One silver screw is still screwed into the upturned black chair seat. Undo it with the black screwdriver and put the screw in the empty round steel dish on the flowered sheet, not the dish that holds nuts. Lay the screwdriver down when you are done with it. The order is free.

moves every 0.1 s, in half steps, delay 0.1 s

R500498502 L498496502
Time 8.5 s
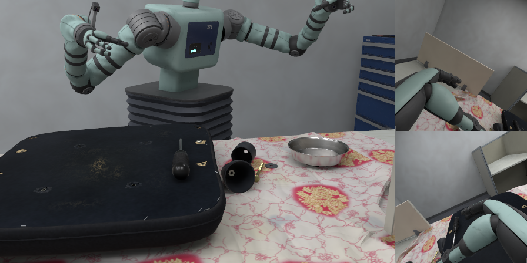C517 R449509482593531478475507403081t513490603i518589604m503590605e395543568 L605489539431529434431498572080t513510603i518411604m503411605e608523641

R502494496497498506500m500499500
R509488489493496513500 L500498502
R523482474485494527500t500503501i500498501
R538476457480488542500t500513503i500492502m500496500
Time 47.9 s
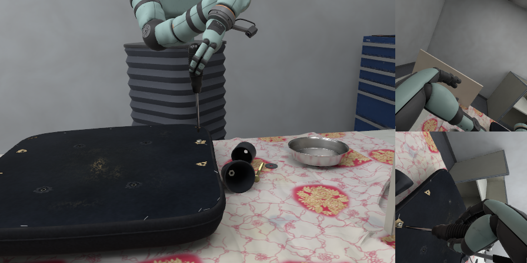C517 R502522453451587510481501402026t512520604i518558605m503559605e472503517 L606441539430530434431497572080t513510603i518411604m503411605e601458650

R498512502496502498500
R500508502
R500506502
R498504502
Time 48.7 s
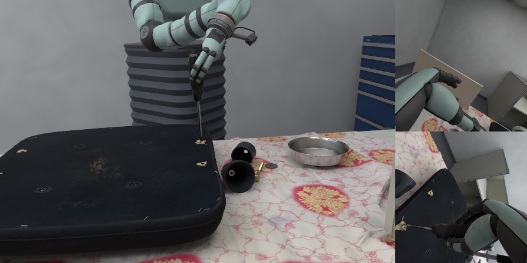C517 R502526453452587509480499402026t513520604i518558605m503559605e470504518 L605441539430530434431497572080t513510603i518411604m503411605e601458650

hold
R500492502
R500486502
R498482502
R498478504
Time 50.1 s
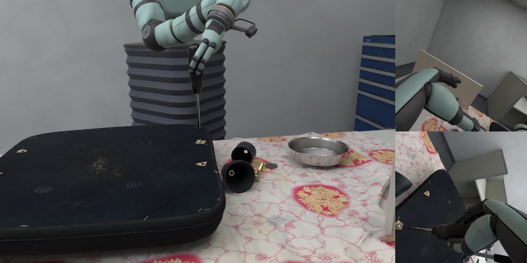C517 R502522453452587509480499402026t512520604i518558605m503559605e471504518 L605441539430530434431497572080t513510603i518411604m503411605e601458650

R498512502
R498508502
R500506502
R500504502
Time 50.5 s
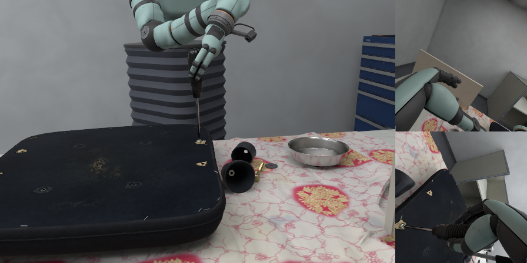C517 R502525453452587509481500402026t512520604i518558605m503559605e470504518 L605441539431530434431497572080t513510603i518411604m503411605e601458650

R498502502
R498502502
hold
hold
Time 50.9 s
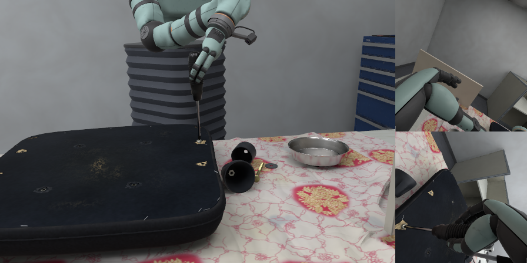C517 R502526453452587509481500402026t512520604i518558605m503559605e470504518 L605441539431530434431497572080t513510603i518411604m503411605e601458650

hold
R498498504500498500500
R498500504500494500500e487500493
R498500504500472500500
R497500506500444500500
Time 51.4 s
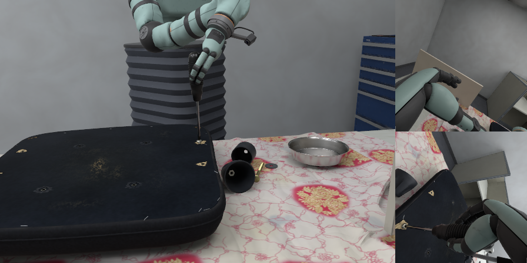C517 R502526454452587508483500401026t512520604i518558605m503559605e469504517 L606441539430530434431497572080t513510603i518411604m503411605e601458650

R495500508500418500500
R495500510500398500500e353470462
R493500511502390500500
R489500511504388500500
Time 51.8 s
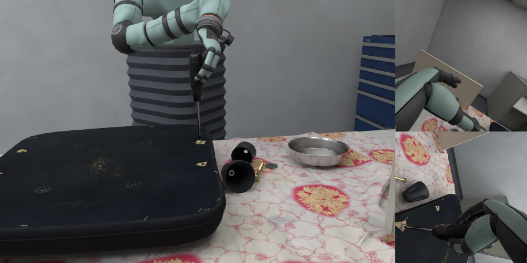C517 R502526454455587480540499408026t512520604i518558605m503559605e445503513 L606441539430529434431497572080t513510603i518411604m503411605e601458650

R489502511504386500500
R489500509502388500500
R489500505502400498500
R492500503502412498500
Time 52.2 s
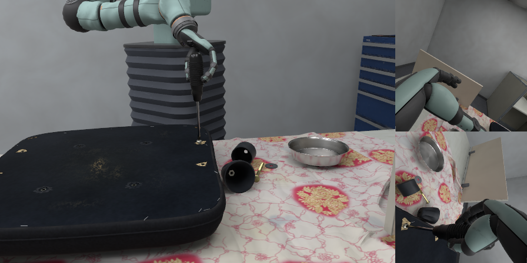C517 R501527455483587454595502468026t512520604i517558605m503559605e417484507 L605441539431530434431497572080t513510603i518411604m503411605e601458650

R488502499502420500500t504524492
R487500493502426500500
R489500491500428500500e515512495
R493500493500420500500e532548499
